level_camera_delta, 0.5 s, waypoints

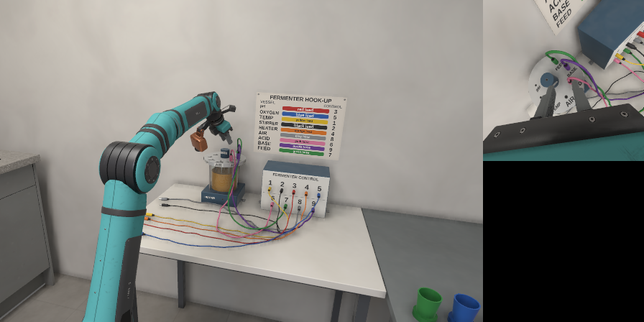R -54 326 1362, 33 78 53, 68 19 -71, 32. Camera 652, 1 30 95, 100 -4 0

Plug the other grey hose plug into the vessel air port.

R421504464498518545500
